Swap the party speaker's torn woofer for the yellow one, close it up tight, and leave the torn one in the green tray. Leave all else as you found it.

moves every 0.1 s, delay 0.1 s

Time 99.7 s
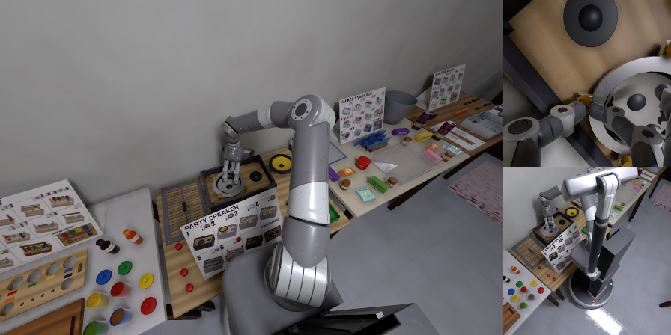C550 R480693416500600500474500403002t500486672i530595676m500512675r470595676e542573359

R502499502t500487504i500521488m500512503r500522486
R502487502t500484504i500516489m500515503r500516489
R501476500t500483504i500512491m500516503r500512491
R499481499t500493502i500510492m500507502
R500494499m500502501r500506496
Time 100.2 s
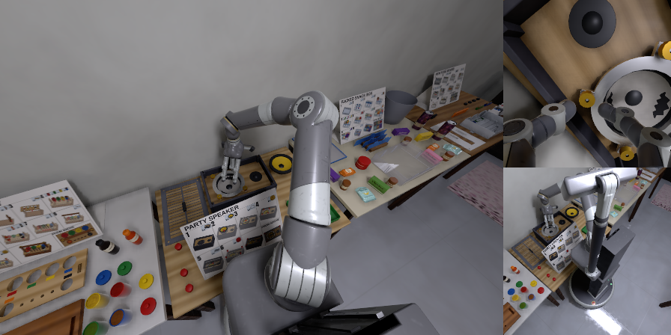C550 R480686416500600501474501403032t500471676i530620661m500526678r470620660e543569357

Rt500501500m500499500e502502501
R500500500
hold
hold
hold
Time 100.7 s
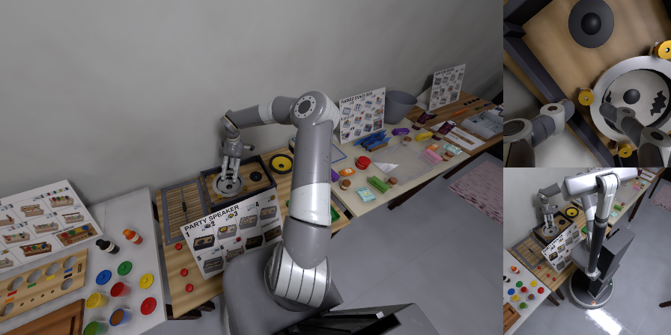C550 R480686416500600500474500403032t500471676i530623658m500527678r470624657e543569356

R497495500498503500500t500492500m500508500
R494490500497507501500t500484500m500516500
R492492500497510501500t500476500m500523500
R493496500498510501500t500473500m500526500
R493500499498510501500t500474500m500525500
